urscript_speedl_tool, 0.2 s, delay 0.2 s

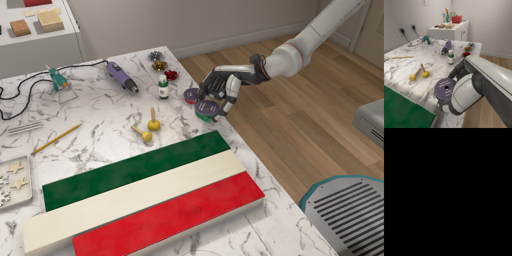R 50 634 814, -52 78 -34, -55 -1 83, 45, tips 21 20 176, 21 111 178, 9 62 97, -14 58 87, -31 57 78. Camera 702, 0 66 75, 100 0 0

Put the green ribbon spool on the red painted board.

speedl(in_tool([0.003, -0.002, -0.002, 0.00, 0.00, 0.00]), a=5)
rq_move(199)
set_thumb([0.000, 0.000, 0.000])
set_index([0.000, 0.000, 0.000])
set_middle([0.000, 0.000, 0.000])
set_ring([0.000, 0.000, 0.000])
set_little([0.000, 0.000, 0.000])
